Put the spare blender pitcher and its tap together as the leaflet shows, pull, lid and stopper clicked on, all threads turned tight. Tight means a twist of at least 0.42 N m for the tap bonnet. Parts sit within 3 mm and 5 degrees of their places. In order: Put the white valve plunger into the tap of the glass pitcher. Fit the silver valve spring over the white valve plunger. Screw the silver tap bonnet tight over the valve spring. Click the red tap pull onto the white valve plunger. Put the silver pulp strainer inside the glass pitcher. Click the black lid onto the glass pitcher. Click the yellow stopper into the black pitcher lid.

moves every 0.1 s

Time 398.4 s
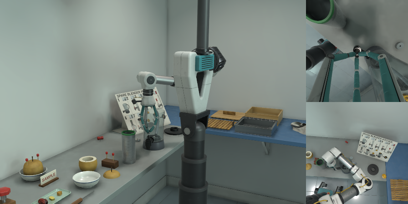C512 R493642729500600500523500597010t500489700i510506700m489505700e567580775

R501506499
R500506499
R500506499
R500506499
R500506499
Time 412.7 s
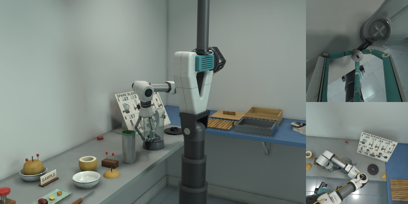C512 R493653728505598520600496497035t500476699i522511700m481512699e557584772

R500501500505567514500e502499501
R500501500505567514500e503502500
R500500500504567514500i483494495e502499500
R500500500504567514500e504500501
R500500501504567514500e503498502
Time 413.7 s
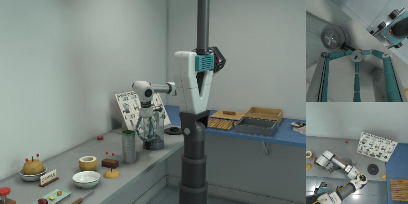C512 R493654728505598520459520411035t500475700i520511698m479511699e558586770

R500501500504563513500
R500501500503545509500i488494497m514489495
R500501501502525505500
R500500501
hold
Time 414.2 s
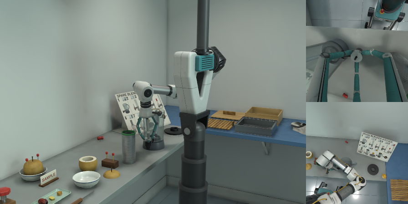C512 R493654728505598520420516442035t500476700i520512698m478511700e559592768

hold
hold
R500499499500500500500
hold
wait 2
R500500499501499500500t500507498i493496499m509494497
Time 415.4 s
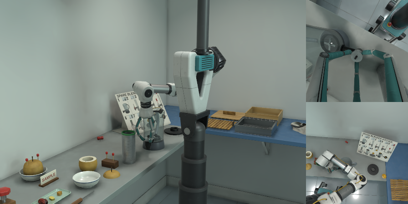C512 R493654729505598520459520411041t500473700i522514699m476512700e558588770

R500499499497431485500t500494500i506502500m494504500
R500499498497430485500t500495500i507503501m495503500
R500499498496430485500i505502501
R501499498496430485500i501501500m500501499e494476511
R501499499496430485500i499500500
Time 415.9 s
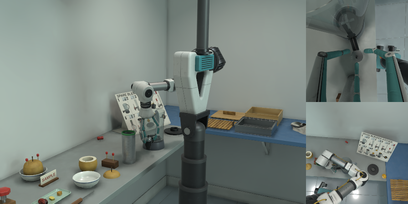C512 R493654729505598521558514419052t500468700i528516699m472516700e554579774

R500498499496430485500
R500498499496430485500
R500498498496430486500
R500499498496430486500
R501499498496431486500
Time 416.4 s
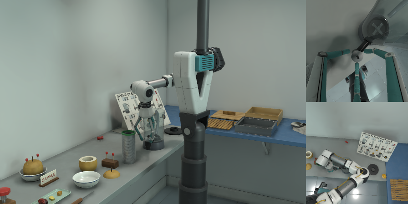C512 R493654729505598520600494507052t500468700i528516699m472516699e551571776

R500499499497431485500e492478505
R500499499497430485500
R500499499497430485500
R500499498496430485500
R500499499496430485500
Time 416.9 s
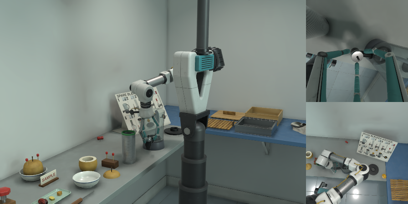C512 R493654729505598521544479587052t500468700i528516699m472516699e546562778

R500499499496430485500
R500499499496430485500
R500499499496430485500
R501499498496430485500e493479502
R501499498496430485500
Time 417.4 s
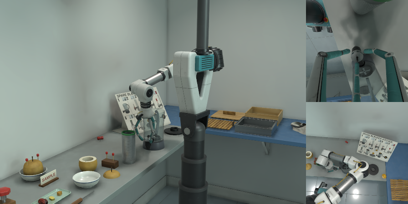C512 R493654729505598521445486582052t500468700i528516699m472516699e543555778

R500498498496430486500
R500498499496430485500
R500499499497430485500
R500499499497430485500
R500499498496431485500
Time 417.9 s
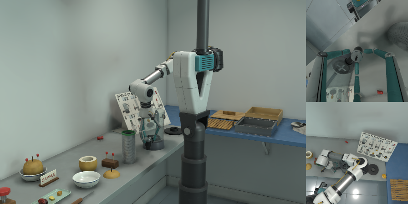C512 R493654729505598521400506495052t500468700i528516699m472516699e539548778

R500499499496434486500
R500499499497453490500
R500499499499474495500
hold
hold
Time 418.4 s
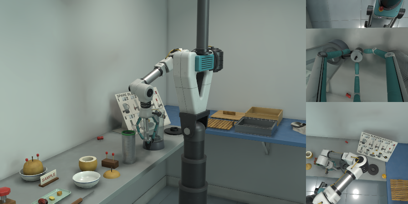C512 R493654729505598520417515446052t500468700i528516699m472516699e537544777

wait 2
Rt500506499i496497500m504498500
hold
Rt500505500i496497500m504498500
Rt500504500i496498500m504498500
Rt500504500i496498500m504498500
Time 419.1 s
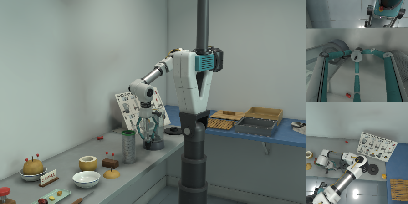C512 R493654729505598521417515447041t500474699i523513699m477514699e537544777

Rt500501500i496498500m504498500
Ri500501500m504498500
Rt500504499i495497499m504497499
Rt500509498i490494497m509495497
Ri489494497
R500499498501511502500
R500498498502532506500m508495497
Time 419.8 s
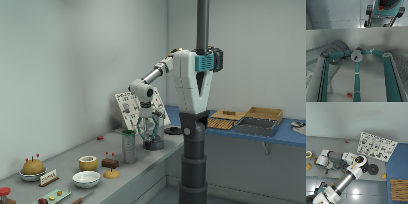C512 R493654729505598521414515452036t500475699i522512700m480513699e537544777

R500498498502551510500e509509503
R501499499503561513500m508494497
R501499499504564514500
R501499498504565514500
R500499498504566514500
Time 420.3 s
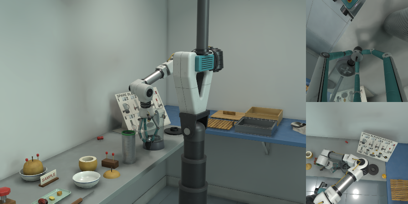C512 R493654729505598520407498536036t500476699i522512700m479513699e540549778

R500498499504566514500
R500499499504566514500
R500499499504566514500
R500499499504566514500
R500499499504566514500
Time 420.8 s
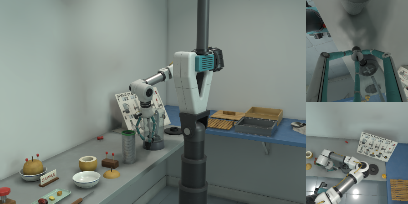C512 R493654728505598520478482596036t500476699i522512700m479513699e544556778

R500500499504566514500i488496496m509492497e510513500
R500500499505566514500
R500500499505565514500t500507498i487495496m509491497
R500500499505565513500t500508498i486494496m511490496
R501500499504566514500t500510498i485493496m513490496
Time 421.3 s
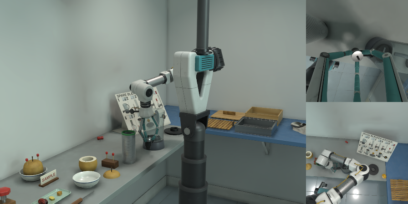C512 R493654728505598520568482571035t500476699i521512700m479512699e547563778

R501500499504566514500i485493495
R501501499504566514500
R500501499504566513500t500510497i485494495m511491496
R500500499504566513500
R500500499505566514500
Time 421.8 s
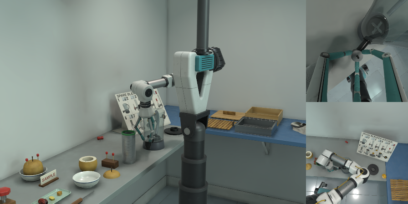C512 R493654728506598519599497484035t500476699i521511700m480512698e551571776

R500500499505566514500e509515496
R500500499505565514500
R500500499505565514500
R500500499505566514500
R500500499504566514500i485496495m510491498
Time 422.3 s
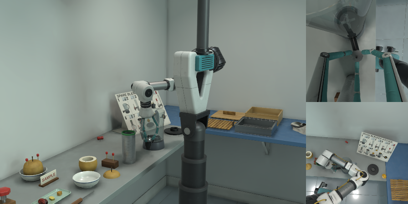C512 R493654729505598520543516411035t500476699i521511699m480512697e554578774

R500501499504566514500
R500501499504566513500
R500501499505566513500e508519492
R499501499505566513500t500511497i487496497
R499500499505565514500
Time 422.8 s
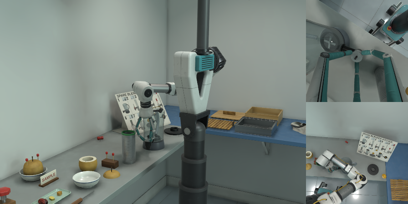C512 R493654728506598520449520416035t500476699i519511697m478512699e557586771

R500500499504554512500i488496498m513490496e511522488
R500500500503534507500
hold
R499501500501505501500
hold
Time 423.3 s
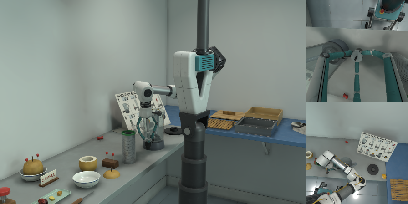C512 R493654728506598519420516443035t500476699i519512698m478512699e559592767

R500500500
R500499499500500500500
hold
hold
Ri489494498m515490495
R500499499500500500500
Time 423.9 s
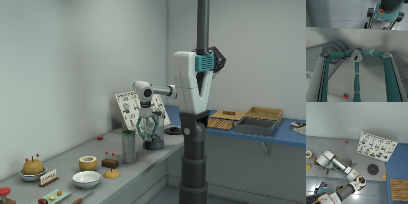C512 R493654728506598519419516443035t500477699i519512698m478512699e560592767

hold
hold
hold
Rt500510497i489495498m514490495
R500500499502499500500t500505499i495498499m507495498
R500500499502494500500t500499500i500500501m500501500
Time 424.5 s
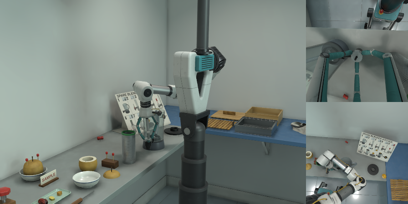C512 R493654728506598519420516443036t500476699i520512698m478513699e560592767

R499500499501475496500i501500500m499500500
R499500499499455492500t500498500i501501500m499501500
R500500499497439488500t500498500i501500500m498501500
R500499499497432486500t500497500i502501500m497502500
R501499499496430485500t500495500i506501500m496503500
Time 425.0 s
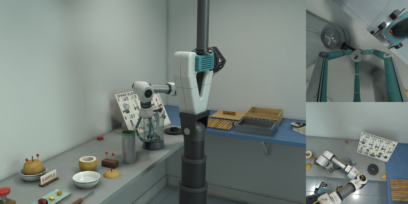C512 R493654729505598520479521404043t500472699i523514699m475514699e557587770

R500499499496429485500
R500499498496429485500t500497500
R500499498496429485500i501501501e493476510
R501499498496429485500
R500499499496429485500
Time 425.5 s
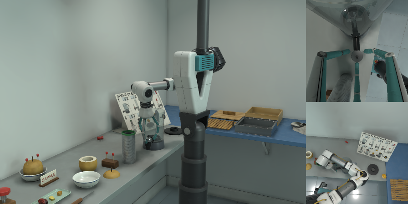C512 R493654729505598520575510434051t500468699i528516700m472516699e553577774

R500499499496429485500
R500499499496429485500
R501499498496429486500
R501499498496429486500
R501499498496429485500e493478506
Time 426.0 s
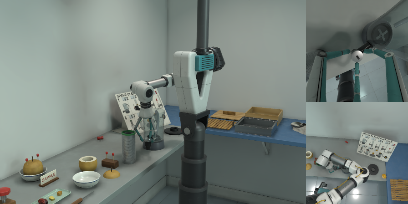C512 R493654729505598520594489531051t500468699i528516700m472516699e550569777

R500499499496429485500
R499499499496429485500
R500498499496429485500
R500498499496429485500
R501499498496429485500
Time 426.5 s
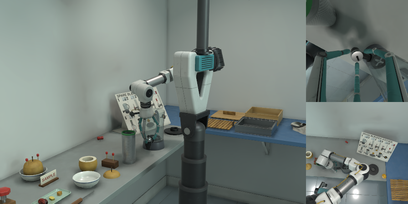C512 R493654729505598520518479596051t500468699i528516700m472516699e546561778

R500499499496429485500
R500499499496429485500
R500499499496429485500e493479502
R500499498496428485500
R500499498496428485500
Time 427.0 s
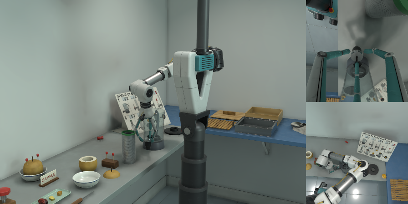C512 R493654729505598521423491563051t500468699i528516700m472516699e542553778

R501499498496429485500
R500499499496429485500
R500499499496433486500
R500498499497452490500
R500499499499474494500
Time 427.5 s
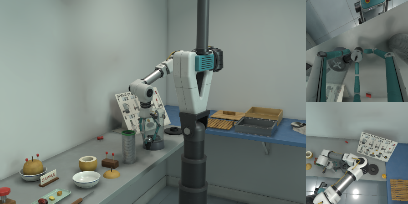C512 R493654729505598520403509479051t500468699i528516700m472516699e538547778

hold
hold
R501499499500500500500
hold
hold
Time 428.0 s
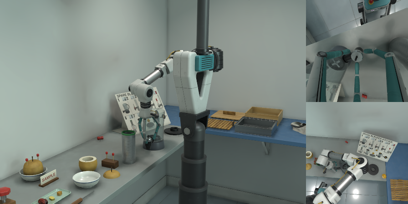C512 R493654729505598520404510475051t500468699i528516700m472516699e538546778

R500499498t500504500i496497500m504497500
hold
Rt500504500i496497500m504497500
Rt500504500i495497500m504498500
Rt500504500m504498500
Rt500504500i499500500m504498500
Rt500500501i498499499m501499499
Rt500504499i492496498m506496498
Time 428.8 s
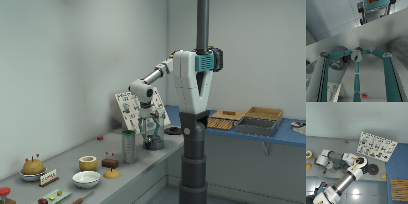C512 R493654729505598520404510475037t500475699i522512700m478512699e538546778

Rt500507498i488493497m510494497
hold
R500499499501511503500
R501499499502532507500i490494497
R501499498503551511500
R501499498503562513500i489495497
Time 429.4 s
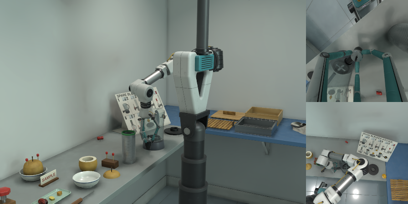C512 R493654729505598520401502512036t500476699i522512700m479513699e539548778

R500499498503565514500e511514502
R500499499503566514500m509492497
R500499499504566514500
R500498499504567514500
R500499498504567514500
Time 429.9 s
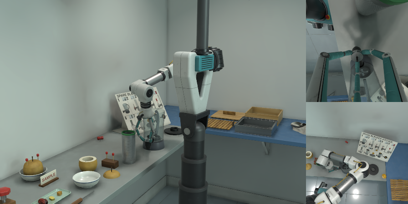C512 R493654729505598520454485588036t500476699i521511700m479514700e543555778

R500499499504567514500i489496497m508491497
R501499499504566514500
R501499499504566514500
R501499498504567514500e510514499
R500499498504567514500i489495497m509490497
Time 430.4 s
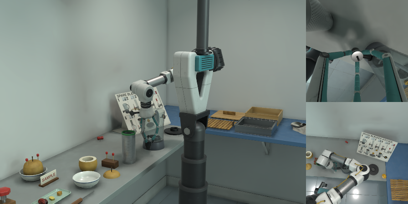C512 R493654729505598520549481585036t500476699i521512700m479513699e547562778

R500499498504567513500i489496497m508491497
R500500498504566513500
R500500499504566514500i489495496
R500500499504567514500t500508498i487494496m509491497
R500499499504567514500t500509497i486493495m510491496
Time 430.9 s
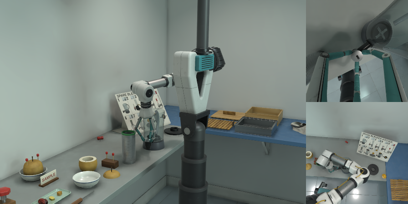C512 R493654729505598519600494506035t500475699i521512700m480512699e551570777

R500500499504567514500t500510497i485493495
R500500499504567514500m510491497e509516496
R500500499504567514500t500507499i490496497m506493499
R500499499504566514500t500508498i489495497m507492499
R500499499504566513500t500509497i487495496m509492498
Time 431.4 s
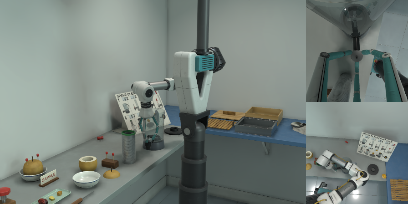C512 R493654728505598519561513422036t500475699i521511699m479511699e554577775

R500500499504566513500t500511497i486494496m511491497
R500500499504567513500m512491496
R500500499504567514500
R500500499505567514500
R500500499505567514500
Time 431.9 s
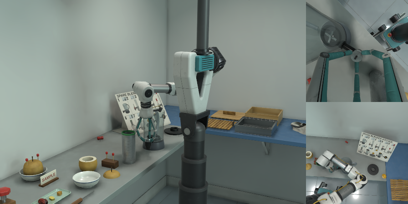C512 R493654728505598519468520407035t500476699i519512698m479511699e558586771

R500500499504567514500e510519489
R500500499504555511500t500508498i491494498m511492497
R500500500503534507500t500507498i493495498m509493497
Ri492494498m511492496
R500500499501505502500t500509498i490493498m512490496
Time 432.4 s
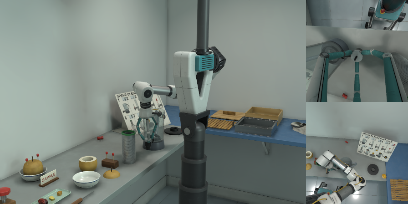C512 R493654728505598520420516442035t500476699i520512698m479512699e560592767

R501499499i487493497m513489495
Rt500510497m512489495
hold
Rt500507498i491494498m509492496
R500499499501499500500t500502500i497498500m503497499
